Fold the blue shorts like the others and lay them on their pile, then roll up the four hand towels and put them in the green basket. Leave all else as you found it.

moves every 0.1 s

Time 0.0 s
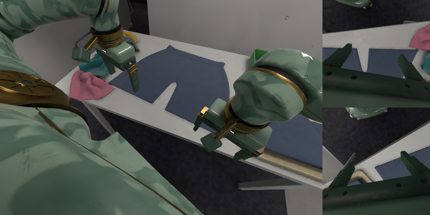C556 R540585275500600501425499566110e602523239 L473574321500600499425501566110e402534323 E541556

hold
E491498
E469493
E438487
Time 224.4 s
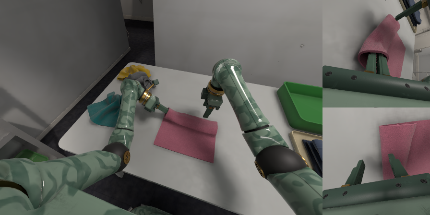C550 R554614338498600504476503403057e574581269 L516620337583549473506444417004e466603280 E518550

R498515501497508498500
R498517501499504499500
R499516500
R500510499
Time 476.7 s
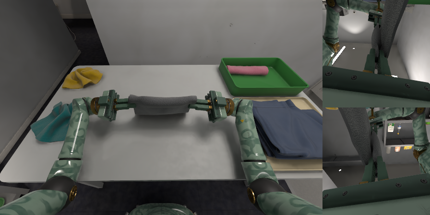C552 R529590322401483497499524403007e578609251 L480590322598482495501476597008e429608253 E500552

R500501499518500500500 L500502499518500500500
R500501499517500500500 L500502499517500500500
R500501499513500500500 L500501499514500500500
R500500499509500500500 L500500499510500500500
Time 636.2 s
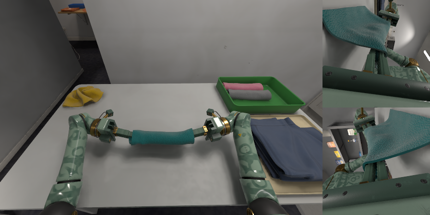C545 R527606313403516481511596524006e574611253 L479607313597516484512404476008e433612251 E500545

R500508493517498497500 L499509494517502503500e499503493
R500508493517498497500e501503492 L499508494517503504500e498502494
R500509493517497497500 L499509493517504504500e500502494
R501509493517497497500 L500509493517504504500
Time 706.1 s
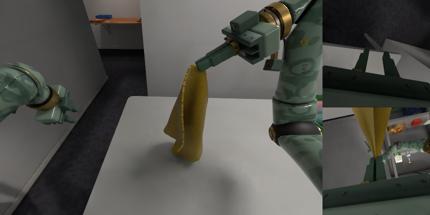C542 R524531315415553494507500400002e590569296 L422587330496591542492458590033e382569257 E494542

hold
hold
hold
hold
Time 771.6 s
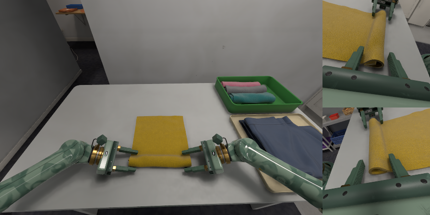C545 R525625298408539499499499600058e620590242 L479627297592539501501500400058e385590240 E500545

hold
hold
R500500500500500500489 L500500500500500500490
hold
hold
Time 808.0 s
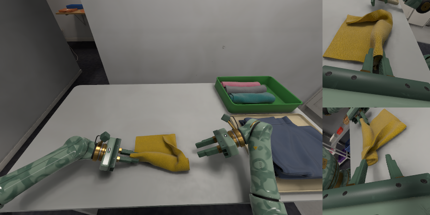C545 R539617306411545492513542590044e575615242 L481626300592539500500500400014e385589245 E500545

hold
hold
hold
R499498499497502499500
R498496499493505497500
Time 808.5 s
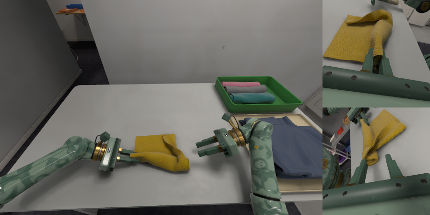C545 R539617306411546492514543589044e575615242 L481626300592539500500500400014e385589245 E500545

R496495499489507495500
R495495499486508495497e502500500
R494494499485509495500
R493493499485510494500
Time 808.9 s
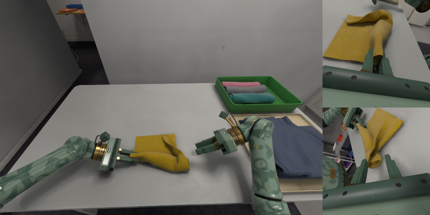C545 R537615305414550493528558577041e577615242 L481626300592539500500500400014e385589245 E500545

R493493499485510494500
R494494499485510494500e517496502
R494495500485510494500e518495504
R494495500485509494500
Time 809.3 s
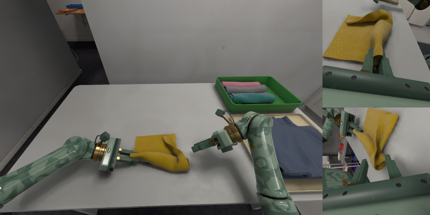C545 R534612305418557494544570557041e582613243 L481626300592539500500500400014e385589245 E500545

R493495501485509495497
R493496501485510495500
R493497502487512494500
R493497503489513493500
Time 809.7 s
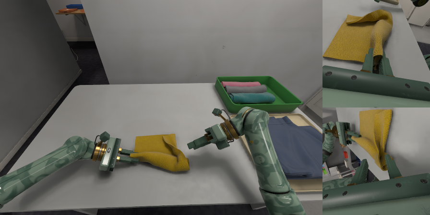C545 R531611306422562493557576533041e586611246 L481626300592539500500500400014e385589245 E500545

R492497504490513492500
R492497505490514492500e499497508
R492498505490514492500
R491498504491514492500
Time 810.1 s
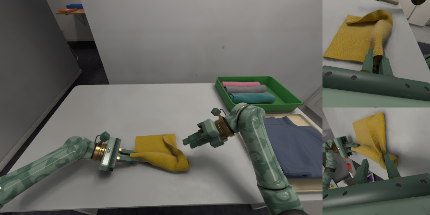C545 R528610308428570498570571508038e587609250 L481626300592539500500500400014e385589245 E500545

R491497504491514492500
R491497504490515492497
R490498504490515492500
R490498504491514492500
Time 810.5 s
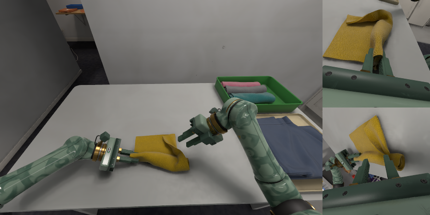C545 R524609309437578502576562482035e588606255 L481626300592539500500500400014e385589245 E500545

R490498505491514492500e497491518
R490499505490514492500e497490519
R490499504490514492500e498489520
R491499503491514492500e498488520
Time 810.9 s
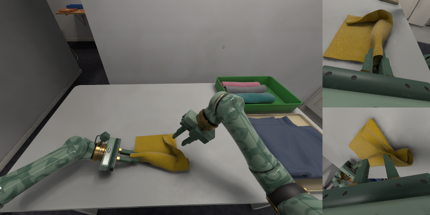C545 R519608311448585502577548457035e587602264 L481626300592539500500500400014e385589245 E500545

R491499503491514492500e497487520
R491499503491515492500
R491500504492515492500
R491500504493516493497
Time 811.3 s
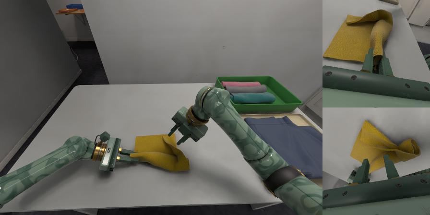C545 R515608313459591501569532436035e586596272 L481626300592539500500500400014e385589245 E500545

R491501504495516493500
R492501504496516492500
R492501503497517491500
R492502503497517492500e490489513
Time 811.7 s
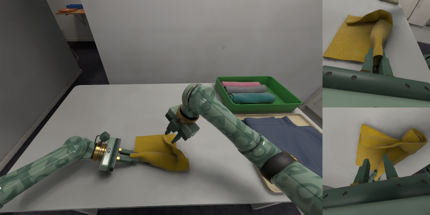C545 R512609315470595504554520418032e583590279 L481626300592539500500500400014e385589245 E500545

R493502503497517492500e488489512
R493502503496517492500
R492503503496517492500
R491504503497516492500
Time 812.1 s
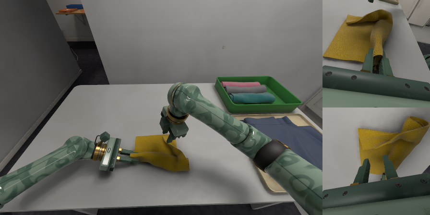C545 R508611316483598504533510406032e578585285 L481626300592539500500500400014e385589245 E500545

R491505503497516492500
R491505503497517492500
R490505503496517492500
R488508502497515492500
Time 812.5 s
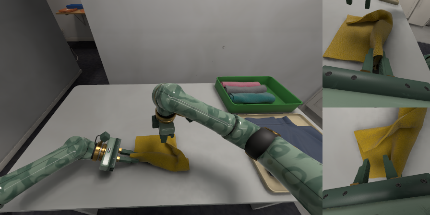C545 R504613318495600501509502400032e571578290 L481626300592539500500500400014e385589245 E500545

R487520502498510489500e471498503
R487530502500504488500
R492530501500501492500
R499523500
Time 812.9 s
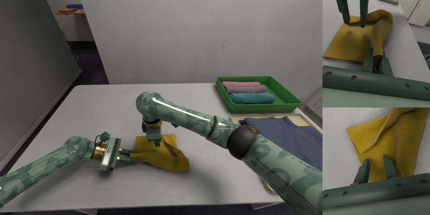C545 R500624319510599499500499400032e560579290 L481626300592539500500500400014e386589245 E500545

R501513499
hold
hold
hold
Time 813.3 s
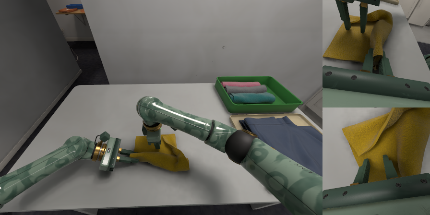C545 R500627318510599499500499400032e559581289 L481626300592539500500500400014e385589245 E500545

R505500500
R509500500
R513500500
R516500500
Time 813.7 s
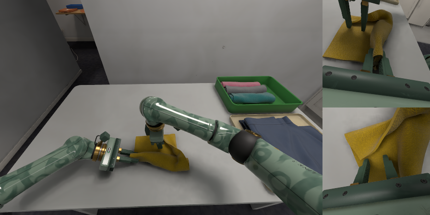C545 R503627319510599500500500400032e563582289 L481626300592539500500500400014e385589245 E500545

R518500500501500499500
R518500500
R518500500500499500500e516504496
R518500500499500501500
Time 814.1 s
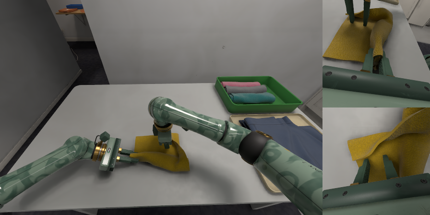C545 R511627319511599501501501400032e570583288 L481626300592539500500500400014e385589245 E500545

R518500500500500502500
R517500500500500502500
R518500499500500502500
R518500500
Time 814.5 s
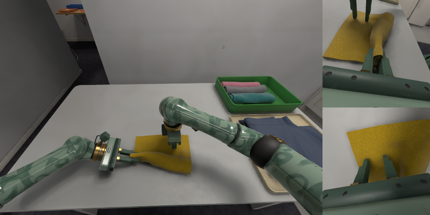C545 R518627319507600501500501400032e578584285 L481626300592539500500500400014e385589245 E500545

R518500500500500502500
R517500499499500502500
R517500499499500503500
R517499500500500504500e517506490
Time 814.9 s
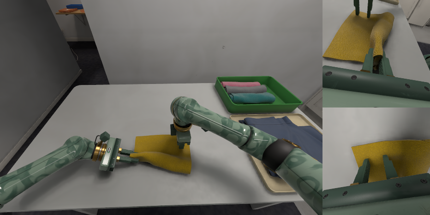C545 R526627318504600500501500400032e586584283 L481626300592539500500500400014e385589245 E500545

R517500500500500504500
R517500499500500503500
R517500499500500503500
R516500500500500504500
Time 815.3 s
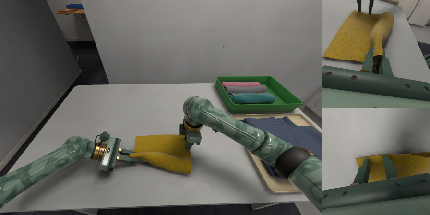C545 R533627318499600500501500400032e593586278 L481626300592539500500500400014e385589245 E500545

R513500500
R510499500500500502500
hold
hold
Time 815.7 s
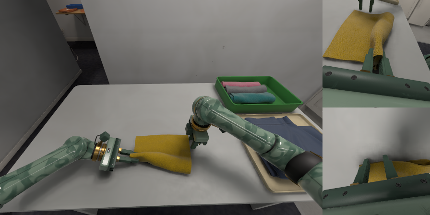C545 R537627318495600501501501400032e597586275 L481626300592539500500500400014e385589245 E500545

hold
R502492499500501504503
R504484498499501508508
R505481496498503511500
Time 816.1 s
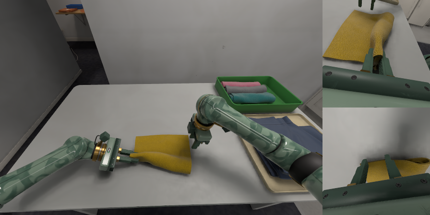C545 R538624318489599500500500400040e600586274 L481626300592539500500500400014e385589245 E500545

R505482496497506512500
R505485496495511510500e513499490
R504489496494515508505
R502492496493517506500
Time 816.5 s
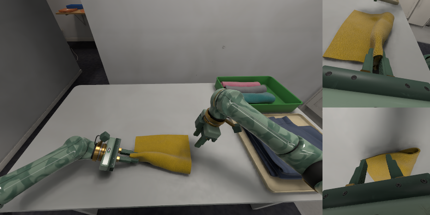C545 R540617316474597497485493401045e606585270 L481626300592539500500500400014e385589245 E500545

R502492496492517505500
R502492496492517505500
R501494495493517506505
R500495495493516506500
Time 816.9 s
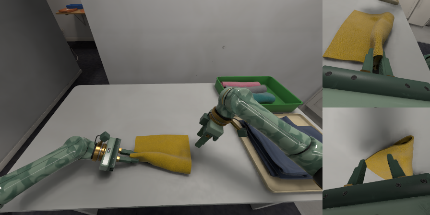C545 R541615314465594494462480410050e610583268 L481626300592539500500500400014e385589245 E500545

R500494495493516506503
R500494495492517506500
R500496495492517505500
R500496495493517505500
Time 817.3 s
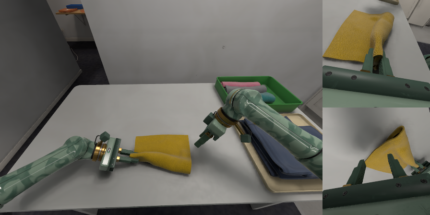C545 R541612312456589494443467425053e614582265 L481626300592539500500500400014e385589245 E500545

R499496495493516506505e507503488
R499497495493516506500e506504488
R500498496493517506503e507503488
R500498496493517505500e508502487
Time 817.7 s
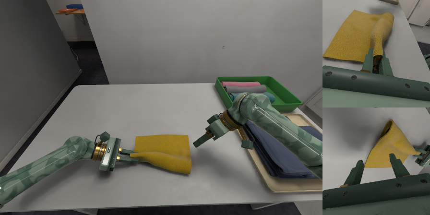C545 R541611310447585497430454445061e617583260 L481626300592539500500500400014e385589245 E500545

R500498495492516505500
R500499494490515505500
R500499494488514505504
R499499494487513506500
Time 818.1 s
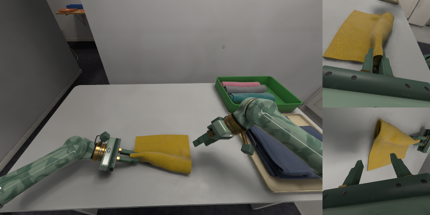C545 R541611308440580498424443469065e620583256 L481626300592539500500500400014e385589245 E500545

R500499494487513505500
R500500493488513505500
R500500493489512505500
R500499496492507503500
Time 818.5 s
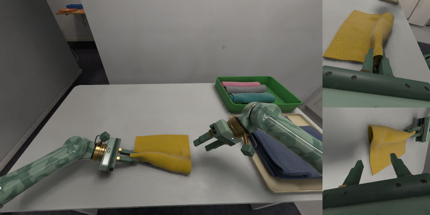C545 R541611305433574496426433495065e622582252 L481626300592539500500500400014e385589245 E500545

R499499498497502501503
R499500500
hold
hold
hold
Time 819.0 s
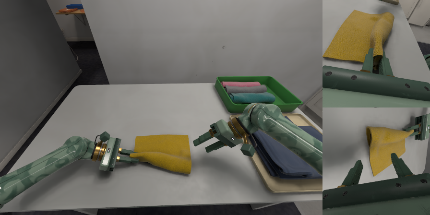C545 R540611305433574495426432498068e622582252 L481626300592539500500500400014e385589245 E500545

R500499497495506502500
R500499494489511504504
R500500493487513505500
R499500493487513505500
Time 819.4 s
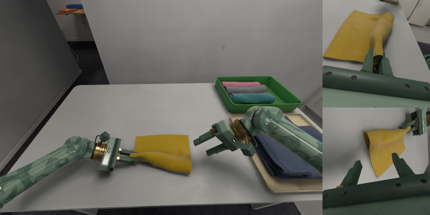C545 R540611303428570495431430516072e624581249 L481626300592539500500500400014e385589245 E500545

R498500493487513505500
R498500493487513505504
R498500494488513505500
R499500495488513505500e503502488
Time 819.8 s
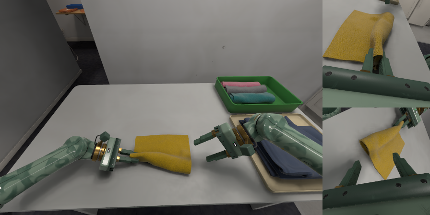C545 R540611300423563497442431542076e626580245 L481626300592539500500500400014e385589245 E500545

R499500495487513505500
R497500495486512505500
R497501495485511504500
R498501495484510503503
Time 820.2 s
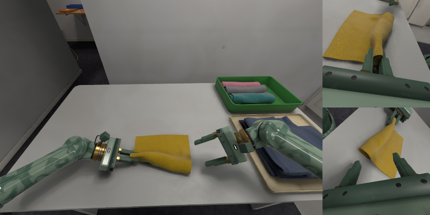C545 R539611298418557499456438565076e627581241 L481626300592539500500500400014e385589245 E500545

R498501495484509503500
R497502495484509504500
R497502495484510504500
R498502495484510503500
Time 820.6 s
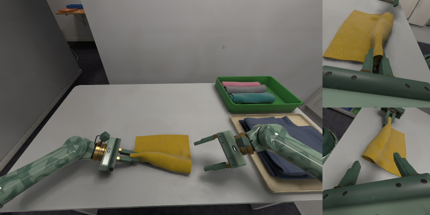C545 R538612296415552498470455584079e628580240 L481626300592539500500500400014e385589245 E500545

R497502495484509503500
R497502496484509503500
R497502496484509503500
R497502496484510503503
